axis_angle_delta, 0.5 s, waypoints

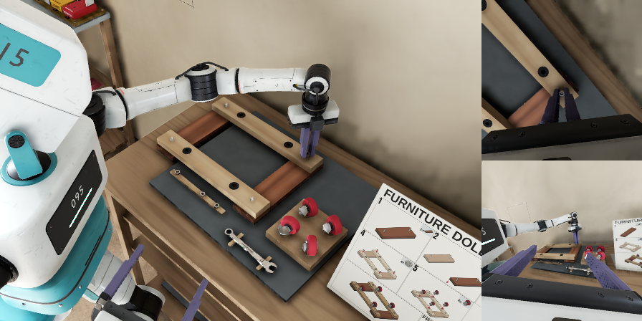R 352 -69 255, 15 99 -7, 94 -16 -29, 128. L 565 487 76, 0 0 -100, 91 42 0, 13. Base. Camera 585 -518 1076, -15 67 -73, 98 22 1

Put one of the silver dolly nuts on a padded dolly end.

right position: 0.0 0.0 0.0; rotation: -0.48 0.88 -0.03 0.1
left position: 0.0 0.1 -0.3; rotation: 0.00 0.00 -1.00 59.7; gripper: 0.9
base: 0.0 0.0 0.0
